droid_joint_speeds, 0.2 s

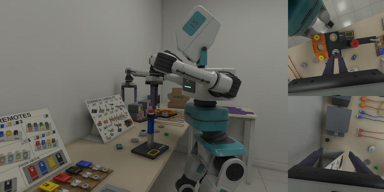R joints 112 65 -108 65 -82 97 119, 484 -536 204, -1 1 -100, -87 50 1, 111. L joints 109 4 -83 97 -72 97 -127, 342 -47 256, 3 3 -100, 67 74 4, 15. Torso joints 354. Base. Camera 506 967 429, -10 -99 -12, -99 10 0

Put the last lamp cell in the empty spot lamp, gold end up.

[-0.45, -0.29, -0.02, -0.82, 0.10, -0.35, -0.14, 0.14, 0.00, 0.00, 0.00, 0.00, 0.00, 0.00, 0.00, 1.00, 0.000, 0.000, 0.000, 0.00]
